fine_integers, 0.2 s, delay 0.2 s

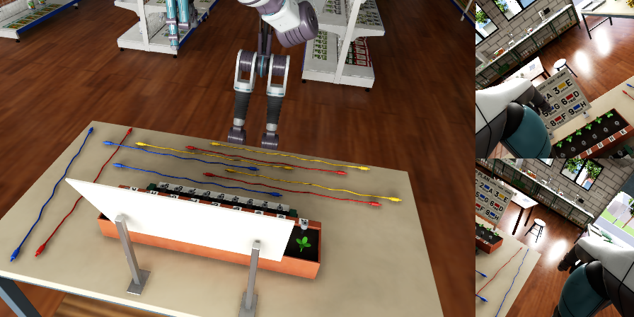R 521 -688 538, 12 6 -99, 99 2 12, 83, tips 21 -14 152, 22 125 154, 8 54 93. L 842 -93 556, 0 0 -100, -100 0 0, 83, tips 21 14 152, 22 -126 154, 8 -54 94. Base. Camera 1590 177 861, -74 -13 -66, -20 98 4
52087,-68812,53809,21628,22034,1973,8327,2140,-1376,15185,2200,12543,15413,836,5440,9261,84209,-9330,55579,-22188,22232,36,8332,2148,1376,15186,2194,-12551,15409,811,-5439,9357,0,0,0

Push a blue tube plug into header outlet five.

54361,-68610,52131,20992,21440,4074,8311,2126,-1344,15195,2182,12953,15255,834,5439,9248,84173,-9372,55723,-22179,22222,20,8314,2141,1350,15194,2177,-12958,15253,809,-5437,9345,-5,12,0
